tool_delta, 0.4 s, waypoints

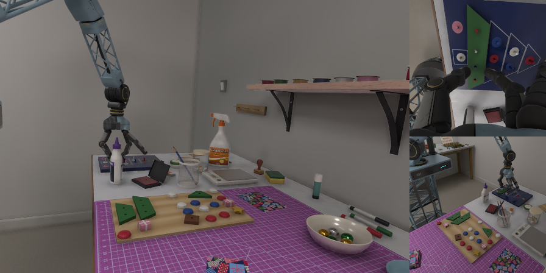R -387 284 1154, 0 100 0, 91 0 41, 29, tips 0 -28 176, 30 125 157, 0 25 178, -30 125 157. Camera 344, 1 15 99, 100 -7 0

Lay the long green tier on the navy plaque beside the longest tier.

R419505379500500500499t500501500i500500499m500501500r500500499
